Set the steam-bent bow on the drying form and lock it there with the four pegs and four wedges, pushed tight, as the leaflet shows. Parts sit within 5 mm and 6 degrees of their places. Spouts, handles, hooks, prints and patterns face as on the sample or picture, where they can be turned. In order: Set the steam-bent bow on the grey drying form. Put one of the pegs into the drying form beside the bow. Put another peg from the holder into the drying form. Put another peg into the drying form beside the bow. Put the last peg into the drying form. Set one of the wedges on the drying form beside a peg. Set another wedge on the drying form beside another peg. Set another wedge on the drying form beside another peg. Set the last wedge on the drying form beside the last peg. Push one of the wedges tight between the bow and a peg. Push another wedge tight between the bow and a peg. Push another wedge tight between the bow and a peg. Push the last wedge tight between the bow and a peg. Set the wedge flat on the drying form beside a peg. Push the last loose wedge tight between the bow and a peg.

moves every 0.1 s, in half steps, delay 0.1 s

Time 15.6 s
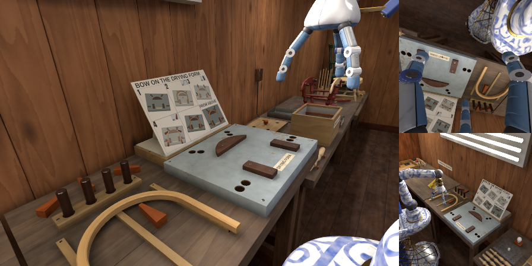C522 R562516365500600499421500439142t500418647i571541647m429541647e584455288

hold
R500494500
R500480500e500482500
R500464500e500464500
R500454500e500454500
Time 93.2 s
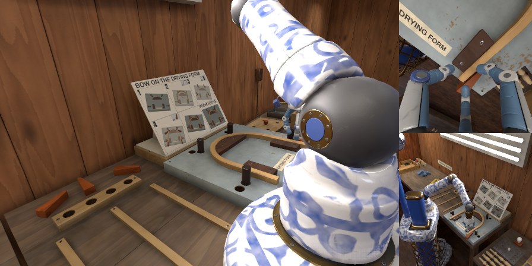C522 R576576431496600500546502589049t500468646i528516647m472516646e521477382

R371500470e416472443
R371500470502502500500e421474438
R375500473502504498500e427480437
R375500473502502498500e432484434
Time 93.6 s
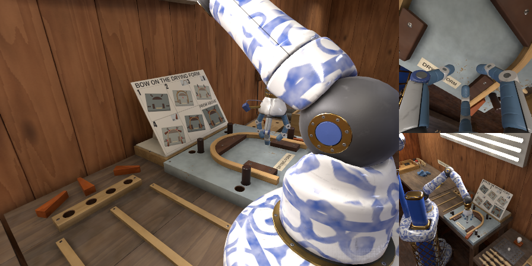C522 R549576425497600502548500587049t500468646i528516647m472516646e504472368

R371500470502502500500e435490430
R371500470504502501500
R373500472504502501500
R375500473502504498500
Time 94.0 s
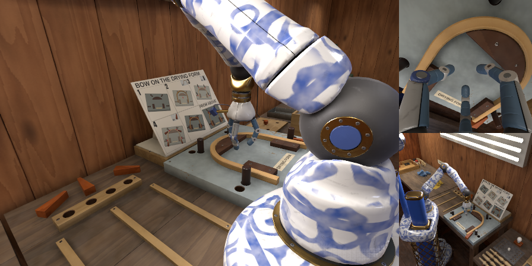C522 R522576419498600505550497587049t500468646i528516647m472516646e491470353

R371500472502504498500e447512432
R373500470502502500500e450516435
R373502470504502501500
R375502473504502501500
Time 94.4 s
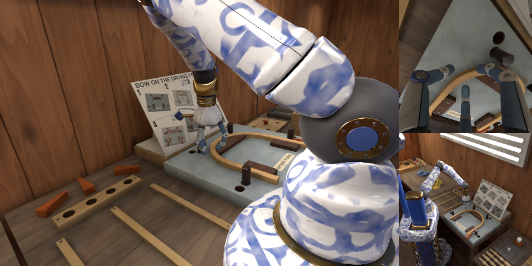C522 R495577413500600506552494585049t500468646i528516647m472516646e480473338

R373500472504502501500
R371500470502502500500e464532447
R373502470502502500500e465538454
R371502470504502501500e468540460
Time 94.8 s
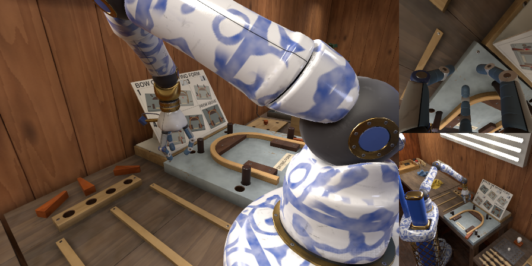C522 R468577407501600509554492584049t500468646i528516647m472516646e472480327

R371500470504504501500e471542467
R371500470e474546475
R371502472504502501500
R373502472504502501500
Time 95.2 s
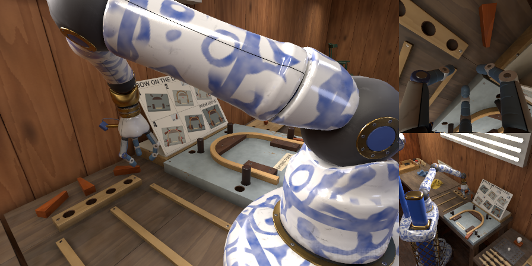C522 R441577401503599511555489583049t500468646i528516647m472516646e466490322

R373500470504502501500
R379500473
R382504476502502502500
R407516484502502502500
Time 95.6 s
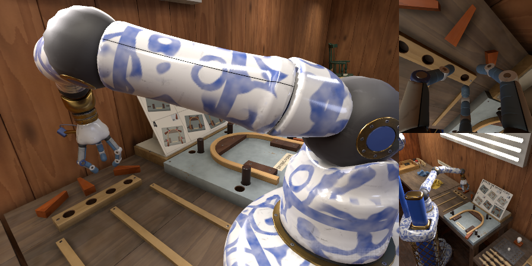C522 R414577395505599514556486581049t500468646i528516647m472516646e463502326

R437526491502502502500
R466532498
R487532506
R497520506
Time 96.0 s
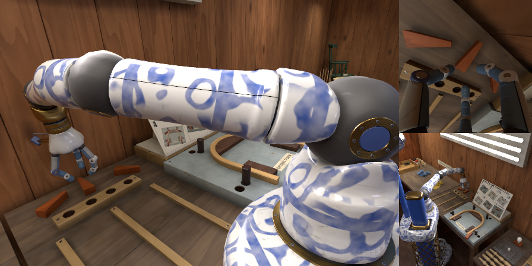C522 R402583393505599515557485580049t500468646i528516647m472516646e462511333

hold
R502500502
hold
hold
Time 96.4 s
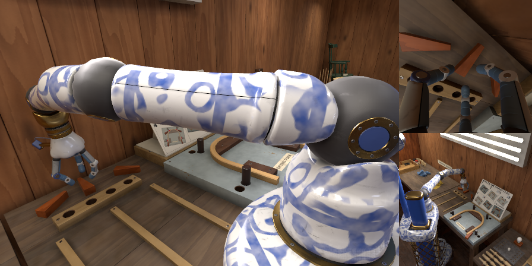C522 R402585393504599515557485581049t500468646i528516647m472516646e462512333

R500500500
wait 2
R503510505
R505522509
R506532511500502498500
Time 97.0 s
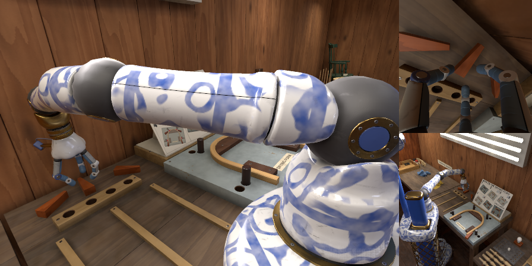C522 R403587394504599515557485581049t500468646i528516647m472516646e462513334

R504536511
R503536509
R503530507t500502500i497499500m502499500
R502518502t500504500i495498500m503498500
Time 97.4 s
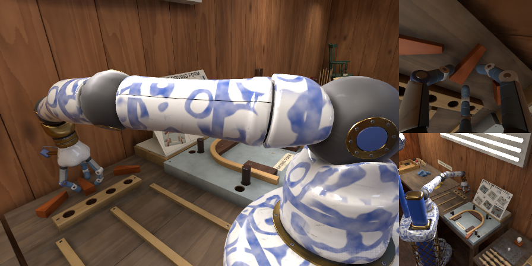C522 R403594396505599515558485580048t500468646i528516647m472516646e462517336

R500508500t500504500m503498500
R500504500t500504500i496497500m503498500
Rt500504500i496497500m503498500
Rt500499500i496497500m503498500
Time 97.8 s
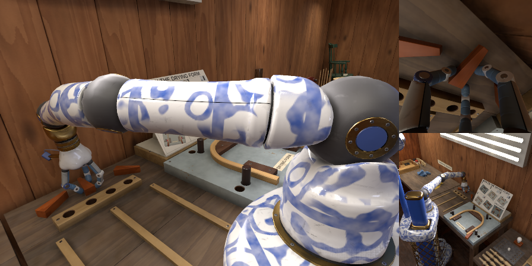C522 R403595396505599515558485580039t500472647i523513647m476514646e462518336

Rt500499500i500499500m504498500
Ri501500500m504498500
Rm504497500
Rm504497500
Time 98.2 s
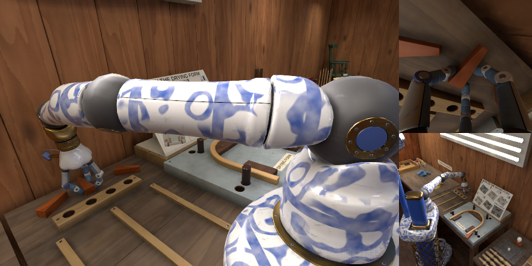C522 R403595396505599515558485580037t500471647i522513647m480513647e462518336

Rm504497500
Rm504497500
Rm505496500
Rm505496500
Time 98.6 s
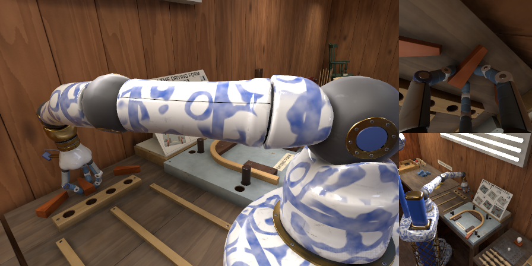C522 R403595396505599515558485580035t500470647i523513647m483511648e462518336

Ri498499500m502498499
Rt500506498i493496497m506495496
Rt500511496i488493494m510492493
Rt500513496i487492494m512491493
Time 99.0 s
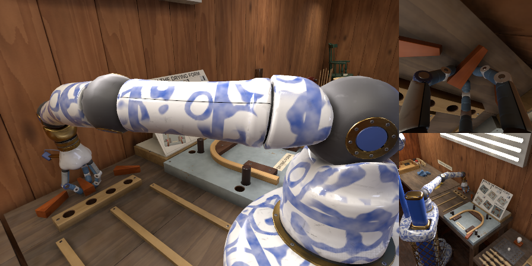C522 R403595396505599515558485580027t500471646i517511645m487510646e462518336

Ri491494496m511491494
Ri496495498m506491496
R500496500i499495499m502491497
R500484498t500513495i500495499m501490497e497498493
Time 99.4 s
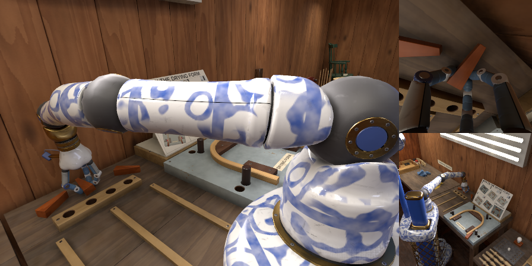C522 R403595396505599515558485580021t500471647i511509643m493510644e462518336

R499466494
R498436489
R502410490500498500500t500512495i500495499m500489497
R519410495500496500500
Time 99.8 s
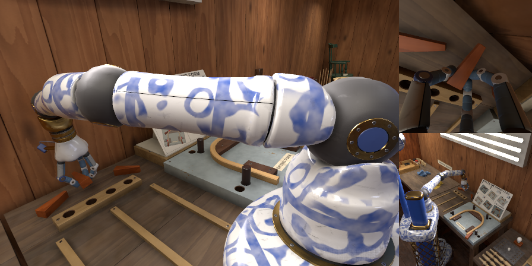C522 R403583395505599515558485580021t500471647i512509643m493509644e462511333

R540424503498492500500
R572448516498486500500t500513495i501495499m499489497
R599472529498482500500e515430462
R618486534498480498500e517438472
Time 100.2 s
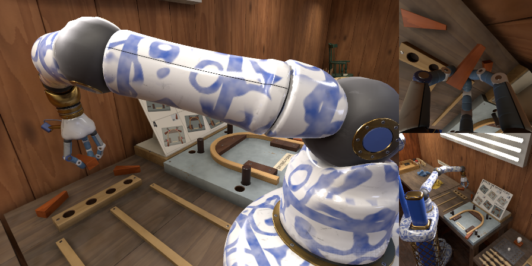C522 R417571397502599514550487586021t500471647i511508643m492509643e464496325

R623492539498478498500i502495500m499488498e522442491
R624494545498476498500e525446508
R624494549499476496500
R621494553499476496500
